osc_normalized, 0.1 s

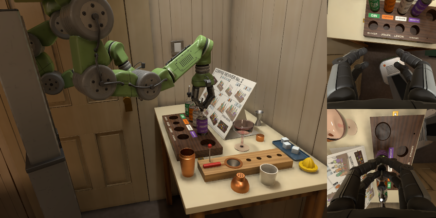R 527 -139 188, 3 2 -100, -92 38 -2, 0, tips 19 -6 146, 18 7 146, -18 9 146, -18 -9 146. L 355 126 217, 40 -13 -91, -31 -95 0, 64, tips 18 40 146, 18 -40 146, -18 -39 146, -18 40 146. Base. Camera -66 -826 529, 46 81 -36, 85 -51 -7

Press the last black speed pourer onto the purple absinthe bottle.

[0.005, -0.001, 0.031, 0.000, 0.000, 0.000, 1.00, 0.000, 0.000, 0.000, 0.000, 0.000, 0.000, 0.000, 0.000, 0.000, 0.000, 0.000, 0.000, 0.002, 0.001, -0.001, 0.000, 0.000, 0.000, -0.02, 0.000, 0.000, 0.000, 0.000, 0.000, 0.000, 0.000, 0.000, 0.000, 0.000, 0.000, 0.000, 0.000, 0.000, 0.000]
